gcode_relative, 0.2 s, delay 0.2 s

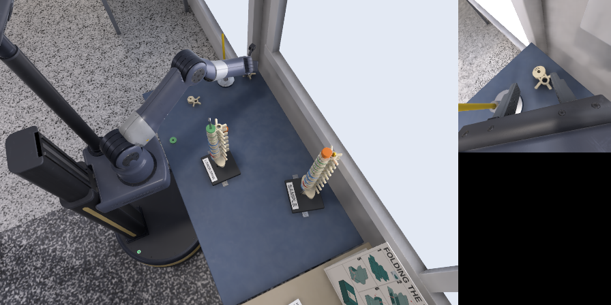R 700 337 118, 31 58 -75, 87 -49 -1, 57. Base. Camera 253 -581 1287, 14 40 -91, 92 -39 -3

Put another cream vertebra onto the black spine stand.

G91 G1 X4.8 Y5.6 Z-9.1 A0.1 B-0.1 C0.3 S56.7
